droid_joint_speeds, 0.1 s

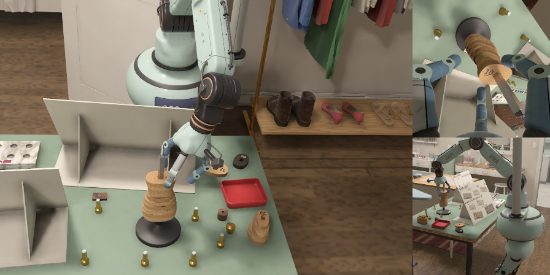R joints -4 40 81 -25 56 105, 588 -44 189, 3 -34 -94, 5 -94 34, 71, tips 0 -44 147, 38 22 147, -37 22 147. Torso joints 310. Base. Camera 1527 -155 991, -80 15 -58, 12 99 9

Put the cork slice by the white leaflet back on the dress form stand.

[-0.22, -0.15, 0.21, 0.14, 0.03, 0.23, 0.50, 0.000, 0.000, 0.000, 0.000, 0.000, 0.000, 0.000, 0.000, 0.000, 0.000, 0.000, 0.000, 0.00]
